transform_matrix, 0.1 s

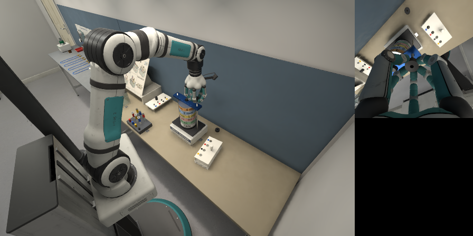R 560 188 1137, -1 0 -100, -98 -19 1, 23, tips 0 -29 145, 20 -6 147, 9 12 144, -9 12 144, -20 -6 146. Base. Camera 139 -397 1696, 33 64 -69, 85 -53 -9
matrix: 0.188 -0.982 -0.006 0.560 -0.982 -0.188 -0.001 0.188 0.000 0.006 -1.000 1.137; gripper: 0.023; thumb: 0.000 -0.029 0.145; index: 0.020 -0.006 0.147; middle: 0.009 0.012 0.144; ring: -0.009 0.012 0.144; little: -0.020 -0.006 0.146
base: 0.000 0.000 0.000

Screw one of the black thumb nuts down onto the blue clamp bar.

matrix: 0.182 -0.983 -0.006 0.564 -0.983 -0.182 -0.002 0.186 0.000 0.006 -1.000 1.126; gripper: 0.008; thumb: 0.000 -0.017 0.140; index: -0.002 -0.008 0.135; middle: 0.005 0.007 0.141; ring: -0.005 0.006 0.140; little: 0.001 -0.008 0.135
